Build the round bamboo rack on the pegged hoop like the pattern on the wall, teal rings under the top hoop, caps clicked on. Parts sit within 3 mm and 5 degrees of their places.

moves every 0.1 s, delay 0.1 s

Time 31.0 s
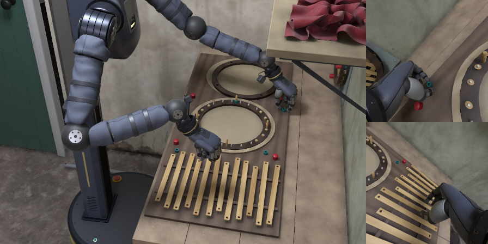C539 R523788548500600500598500481013t515527624i515566625m506543575r490540566l478539560e422749530 L604816652500600500410500544006t515469624i515438626m506457574r490460566l479461560e512745690

Lt500495500i501506500
Lt500498499i500503499
Lt501494498i501507497m500500499r500500499l500499499
Lt501490497i501511496m500500497r500500497l500500497
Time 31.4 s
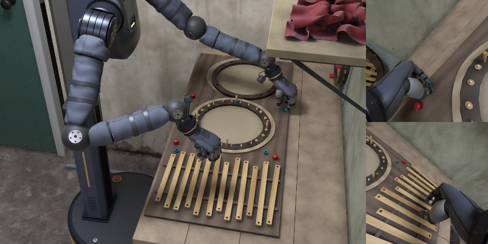C539 R523788548500600500598500481013t515527624i515566625m506543575r490540566l478539560e422749530 L605816652500600500410500544004t515468624i516441626m506456574r490460566l479461560e512745690

Lt502488496i502511496l501500497
Lm500500497r500500497l501500497
Lt501488496m500500497r500500497l501499497
Lm500500497r500500497
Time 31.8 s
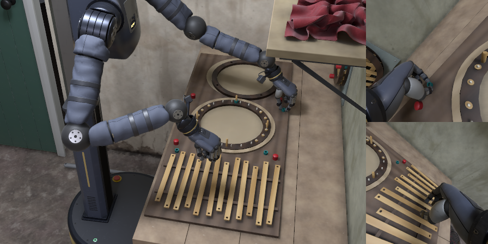C539 R523788548500600500598500481013t515527624i515566625m506543575r490540566l478539560e422749530 L604816652500600500410500544003t515466624i516442625m506456571r490460562l479461556e512745690

L499496499t501489497i502511496m500500497r500500497l500500498
L497492496m500500497r500500497l500500498
L492487490
L486482482500501500500m500500497r500499498l500499498
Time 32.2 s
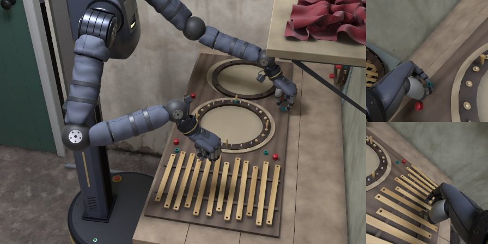C539 R523788548500600500598500481013t515527624i515566625m506543575r490540566l478539560e422749530 L603813650500600500410500544003t515467624i516442625m506456567r491460559l479460553e510747691

L480479473500503500500
L475478465500503500500m500500497r499499498
L472481461500503500500
L471486461500503501500m500499498r499499499l500499499
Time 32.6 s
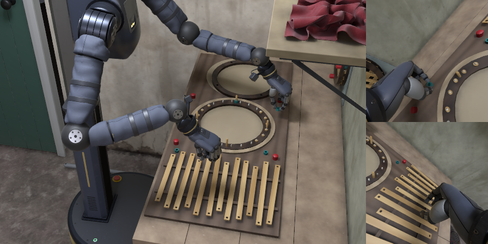C539 R523788548500600500598500481013t515527624i515566625m506543575r490540566l478539560e422749530 L593804636501600500412500548003t515467624i517442625m506456564r490459557l479459552e504752690

L475492465500503501500
L480497472500503500500
L487501482500502500500r500498499
L493502490
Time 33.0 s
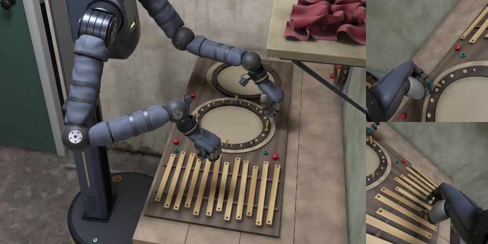C539 R523788548500600500598500481013t515527624i515566625m506543575r490540566l478539560e422749530 L584802623500600500414500551003t515467624i517442625m506455563r490458556l478458551e500754685

L497502496
hold
hold
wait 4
L500501501
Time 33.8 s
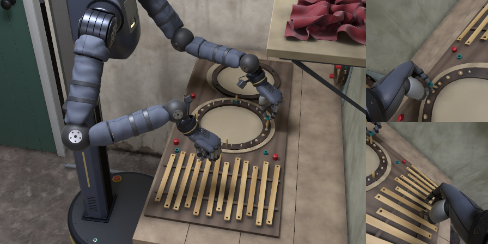C539 R523788548500600500598500481013t515527624i515566625m506543575r490540566l478539560e422749530 L583802622500600500414500551003t515467624i517442625m506455563r490457556l478458551e500755684

L500503501
L500506500t503488497i501510497
L500509500
L500511500
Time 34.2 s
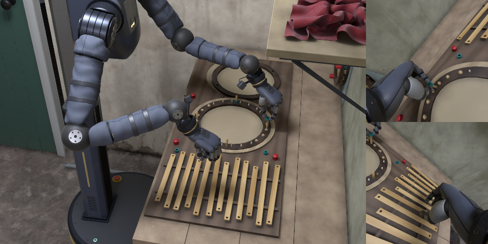C539 R523788548500600500598500481013t515527624i515566625m506543575r490540566l478539560e422749530 L583805622500600500414500551003t516466624i516441626m506455563r490457556l478458551e500755684

L500513500
L500515500t500490497i502512496
L500515500
L500511500
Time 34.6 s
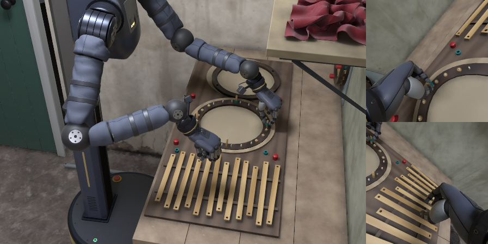C539 R523788548500600500598500481013t515527624i515566625m506543575r490540566l478539560e422749530 L584811622500600500414500551003t517466624i516441626m506455563r490457556l478458551e500755683

L500507500e503499503
L500503500e504499504
hold
L500500500
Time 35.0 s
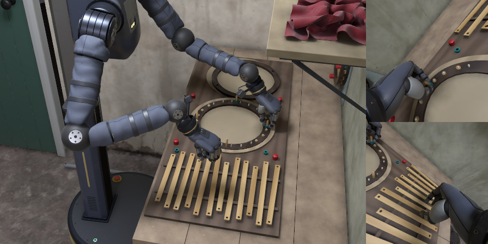C539 R523788548500600500598500481013t515527624i515566625m506543575r490540566l478539560e422750530 L584813622500600500414500551003t516466624i516441626m506455563r490457556l478458551e500754683

hold
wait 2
R504501503500499500500 Lt500495498i501506498
R510503507500498500500 L500499500t500501500i500501500
R518506513500496500500 L500496500t500501500i500498500
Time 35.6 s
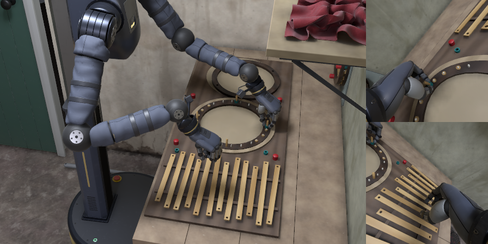C539 R525789549500600500598500482013t515527624i515566625m506543575r490540566l478539560e424751531 L584813622500600500414500551004t516467624i516441626m506455563r490457556l478458551e500754683

R526509518500494500500 L500492501t500502500i499497500
R534512523500493500500 L500484502t500503500i499496500
R538513527500492500500 L499478504t500504500i499495500m500500502r500501502l500501501
R539513528500491499500 L497476513500498500500m500499504r500503503l501503503e499503517
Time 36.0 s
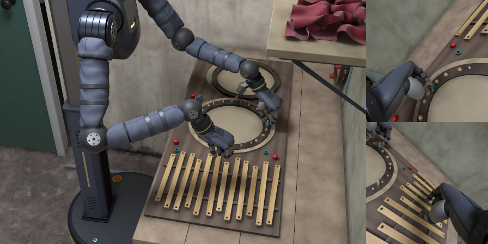C539 R539794559499600500600501492013t515527624i515566625m506543575r490540566l478539560e439756536 L583806623500600500414500551009t516470624i515436626m506455563r490457556l478459551e500755685

R539512528500491499500 L494478523500497500500t499502500i500498500m500501504r500502506l501502505e500502531
R539512528500491499500 L490483536500496500500m500501507r500501504l500501504e500501546
R540513528500491499500 L487489545500496501500m500501506l500500502
R540513528501491500500 L485493551500495501500m500499504r500500502l500500502
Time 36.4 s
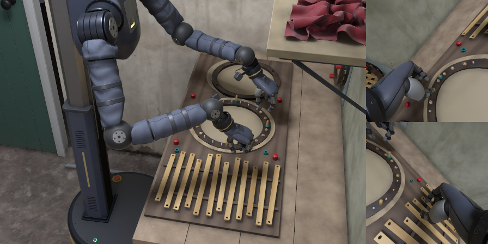C539 R556800571500600500600500506013t515527624i515566625m506543575r490540566l478539560e456758544 L579799637500600500411500546012t515472624i515434626m506456571r490459561l478461556e498756702

R539513527501491500500 L484493553500494501500m500500502r500500502
R537513525500492499500 L485493553500494500500m500500502r500500502
R535514524500493499500 L485493553500495500500r500500502l501500502
R528513520500494499500 L485493553500495501500r500500502
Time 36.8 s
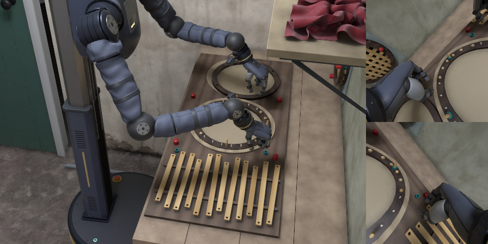C539 R572806582500600500598500519013t515527624i515566625m506543575r490540566l478539560e473756554 L572796660501600500408501539012t515472624i515434626m506456573r490459564l478461558e488758721

R520512515500495499500 L485494554500494501500m500500501r500500502
R511510508 L485494553500494500500r500500502l500500501e474493536
R504507503 L484493553500494500500e473490535
L484493553500495500500
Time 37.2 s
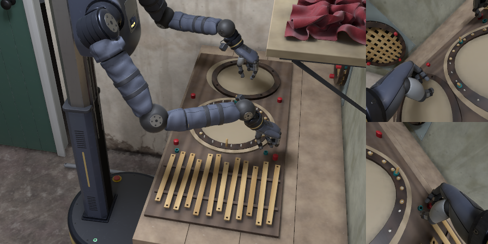C539 R578810587500600500597500523013t515527624i515566625m506543575r490540566l478539560e479755559 L565793684500600500405500530012t515472624i515434626m506456574r490460566l479461559e477754737

R500501499 L485493552500495500500
L486494551500494501500
L487496549500494501500
L489499540501496500500
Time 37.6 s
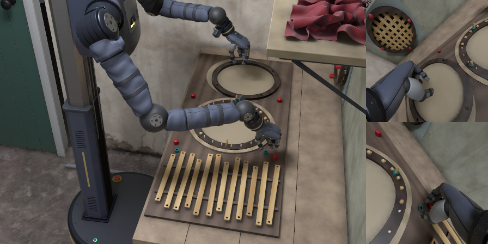C539 R579810587500600500597500523013t515527624i515566625m506543575r490540566l478539560e479755559 L559790706500600499402500522012t515472624i515434626m506456574r490460566l479461560e465746752

R499500500 L491501529501497500500
L495503516
L498505507
hold
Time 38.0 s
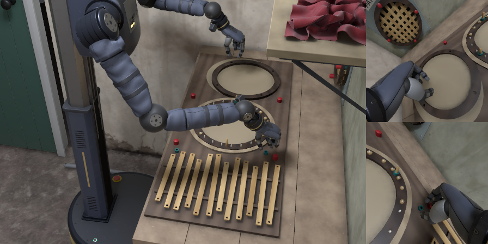C539 R578810587500600500597500523013t515527624i515566625m506543575r490540566l478539560e478755559 L556791714500600500402500520012t515472624i515434626m506456574r490460566l479461560e461742756

L500501501
hold
hold
R500502500
R500504500500499500500
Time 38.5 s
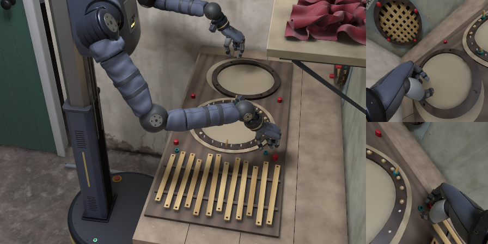C539 R578810587500600500597500523013t515527624i515566625m506543575r490540566l478539560e478755559 L556792715500600500402500520012t515472624i515434626m506456574r490460566l479461560e461742756

R500507500
R500508500
R500508500
R500508500
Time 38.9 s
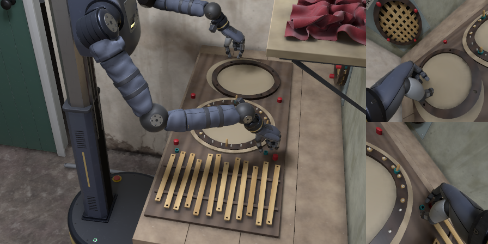C539 R578813587500600500597500524013t515527624i515566625m506543575r490540566l478539560e479755560 L556792715500600500402500520012t515472624i515434626m506456574r490460566l479461560e461742756

R500507500
R500507500
R500505500
R500504500i500501500
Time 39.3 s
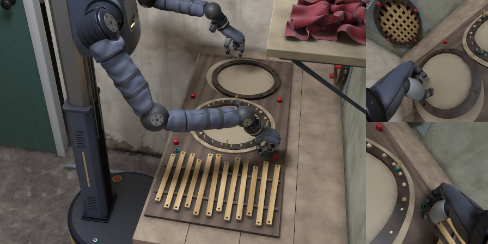C539 R578816587500600500597500524013t515526625i515566625m506543575r490540566l478539560e479755560 L556792715500600500402500520012t515472624i515434626m506456574r490460566l479461560e461742756

hold
hold
hold
R499502499t500505500i500496500
R499500499t500506500
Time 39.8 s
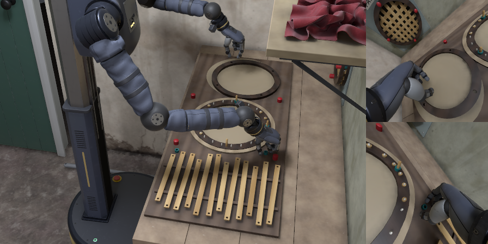C539 R579816587500600500597500524014t515526625i515566625m506543575r490540566l478539560e479755561 L556792715500600500402500520012t515472624i515434626m506456574r490460566l479461560e461742756

Rt500506500i500495500
Rt500506500i500495500
Rt500505500i500495500
R500500500t500506500i500495500
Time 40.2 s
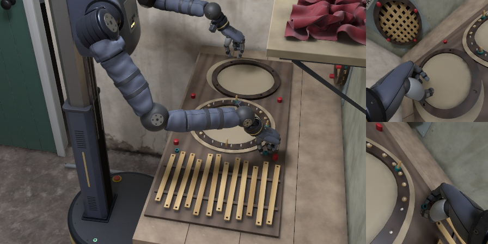C539 R578816587500600500597500524004t515532625i515561626m506543575r490540566l478539560e479755560 L556792715500600500402500520012t515472624i515434626m506456574r490460566l479461560e461742756

R500497500t500502499i500498499
R500493500t501506498i501494498m500500499r500500499l501500499
R497486500500499500500t501510496i502490496m500500497r500500497l501500497
R491481502500497500500t501513496i502489496
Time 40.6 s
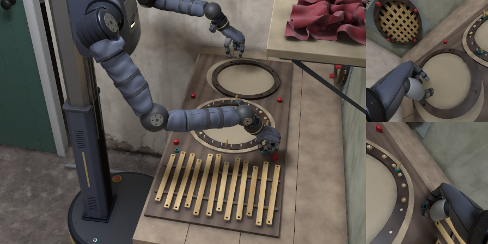C539 R578813587500600500597500525003t515534624i516559625m506544574r490540565l479539559e478755559 L556792715500600500402500520012t515472624i515434626m506456574r490460566l479461560e461742756

R482479504500494500500t501512496i502489496m500500497r500500497l501500497
R473480506500491500500m500500497r500500497l501500497
R463484508501487500500m500500497r500500497
R457487510501485501500m500500497r500500497l500500498
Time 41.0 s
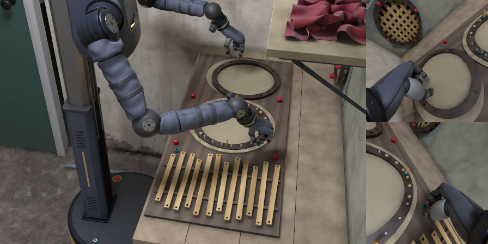C539 R567804589501600500593499537002t515534624i516559625m506544570r490540562l479539555e470756551 L556792715500600500402500520012t515472624i515434626m506456574r490460566l479461560e461742756

R454490511500484501500t501511497m500500497r500500497l500500498
R455493511500484500500
R461498509500486500500m500500497r500501497l500501498
R469502507501489501500
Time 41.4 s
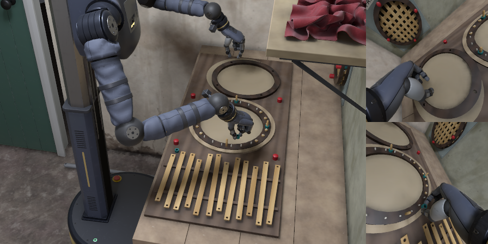C539 R548801593501600500582499557002t515534624i516559625m506544567r490540559l479540553e458756542 L556792715500600500402500520012t515472624i515434626m506456574r490460566l479461560e461742756

R481503504501493501500m500500497
R491503502500496500500
R496503501m500501498r500501499l500501499
hold
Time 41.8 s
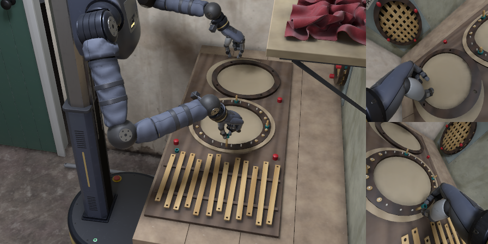C539 R542803595501600500578499563002t515534624i516559625m506544564r490541557l478541552e455756540 L556792715500600500402500520012t515472624i515434626m506456574r490460566l479461560e461742756

hold
Rt502512497r499502499
hold
hold
hold
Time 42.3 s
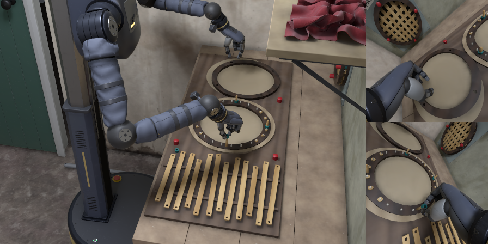C539 R542803595501600500578499563003t515534625i516559625m506545563r490543556l478541551e455756540 L556792715500600500402500520012t515472624i515434626m506456574r490460566l479461560e461742756

R500501500
R500503500
R500506500
R500508500
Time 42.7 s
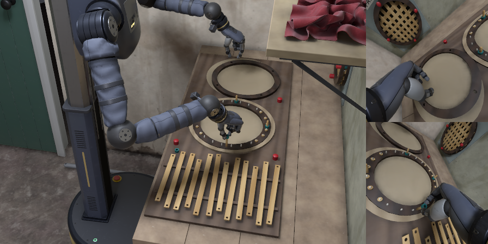C539 R542804595501600500578499563003t515534625i516559625m506545563r490543556l478541551e454756540 L556792715500600500402500520012t515472624i515434626m506456574r490460566l479461560e461742756

R500511500
R500513500
R500515500
R500515500
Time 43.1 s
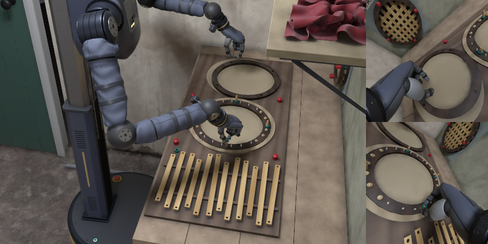C539 R542809594500600500578499563003t515534625i516559625m506545563r490543556l478541551e454757542 L556792715500600500402500520012t515472624i515434626m506456574r490460566l479461560e461742756

R500512500
R500507500
R499504500
hold
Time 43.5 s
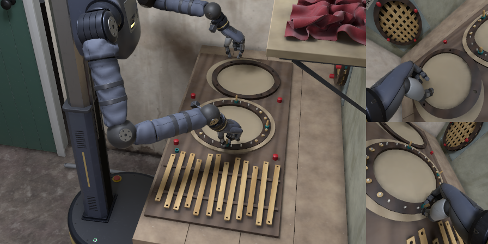C539 R542813594501600500578499563003t515534625i516559625m506545563r490543556l478541551e454757542 L556792715500600500402500520012t515472624i515434626m506456574r490460566l479461560e461742756

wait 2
Rt501506498i501494498
Rt501500500i500499500
Rt500498500i500501500
Rt500497500i500503500
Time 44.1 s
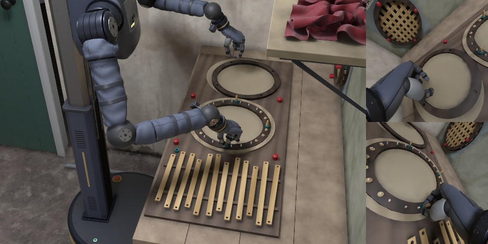C539 R542813595501600500578499563004t516533625i516560625m506545563r490543556l478541551e454757542 L556792715500600500402500520012t515472624i515434626m506456574r490460566l479461560e461742756

Rt500497500i500504500
Rt500496500i500504500
Ri499502500m500500502r500499502l500499502
Ri499501500m500501504r500498506l500499503
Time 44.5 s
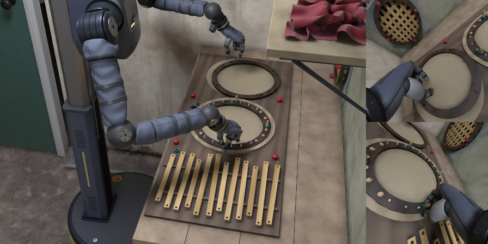C539 R542813595501600500578499563010t516529625i516564625m506545563r490543556l478541551e454757542 L556792715500600500402500520012t515472624i515434626m506456574r490460566l479461560e461742756

Rm500500505r500499505l501497504
Rm500499504r500499503l501499505
R500498500m500497505r500500502
R500494500m500498505r500500502l500500503
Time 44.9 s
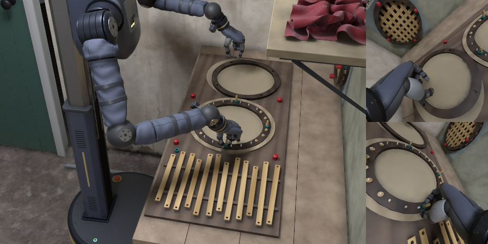C539 R542813595501600500578499563011t516528625i515565625m506544568r490541561l479539556e454757542 L556792715500600500402500520012t515472624i515434626m506456574r490460566l479461560e461742756

R500487500r500500502
R499480500r500500502l500500502
R493477499500502500500i500501500m500501502r500500502
R483478498500505500500r500500502
